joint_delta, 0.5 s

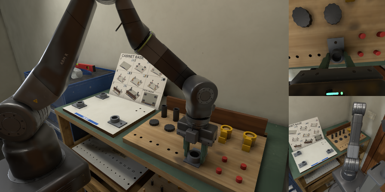R joints 42 46 86 0 47 -45, 396 -388 42, 1 0 -100, 5 -100 0, 43. Torso joints 493. Base. Camera -50 -575 443, 69 61 -37, 65 -76 -4

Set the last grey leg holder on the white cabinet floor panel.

R495476497500529515490 B500500500
